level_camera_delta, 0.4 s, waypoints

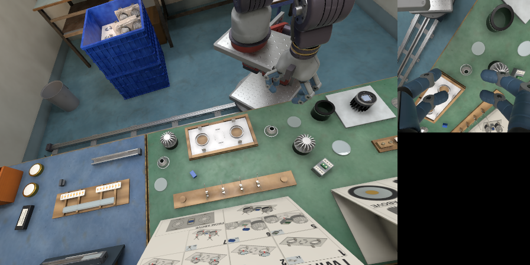R 190 478 372, -1 100 1, 74 1 -67, 61, tips 18 -44 146, 18 34 135, -18 34 135, -18 -34 135. Base. Camera 655, -15 87 47, 99 17 0

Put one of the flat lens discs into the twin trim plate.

R539569496500500499486t500509489i500497496m500497496r500503496 B500500500
